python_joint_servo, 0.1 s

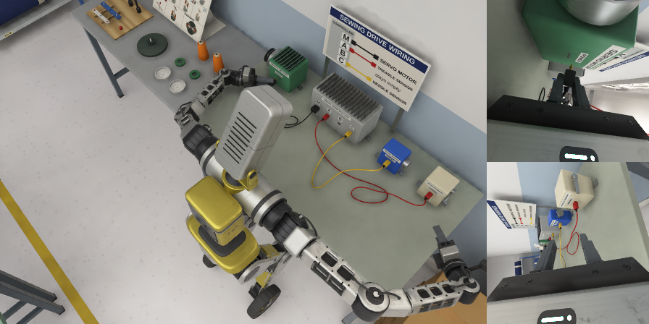R joints 33 95 -46 64 -12 76 -26, 418 -538 164, 61 69 -39, 3 -52 -85, 46. L joints 19 50 -9 65 -38 67 -4, 531 360 68, 59 -81 1, 0 1 100, 17. Torso joints 370. Base. Camera -294 -485 1451, 29 40 -87, 74 -67 -5
right.servo_j([0.577, 1.661, -0.802, 1.112, -0.211, 1.325, -0.456])
right.gripper.move(0.046)
left.servo_j([0.336, 0.870, -0.154, 1.140, -0.666, 1.173, -0.066])
left.gripper.move(0.017)
torso.move(0.370)
base.move(0.000, 0.000, 0.000)

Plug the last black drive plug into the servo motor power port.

right.servo_j([0.577, 1.660, -0.802, 1.112, -0.212, 1.325, -0.455])
left.servo_j([0.356, 0.865, -0.168, 1.121, -0.674, 1.178, -0.061])
left.gripper.move(0.000)
